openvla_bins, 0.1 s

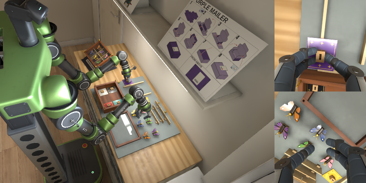R 34 176 1286, -11 66 74, -93 -33 14, 24, tips 0 -21 145, 12 20 147, -12 20 147. L -79 -94 1520, 3 53 85, 42 76 -49, 13, tips 0 16 144, 12 -15 147, -12 -14 146. Base. Camera 1982, 11 -65 -75

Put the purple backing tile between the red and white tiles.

128 128 128 128 128 128 49 128 128 128 128 128 128 128 128 128 114 136 117 128 128 128 0 128 128 128 128 128 128 128 128 128 128 128 128
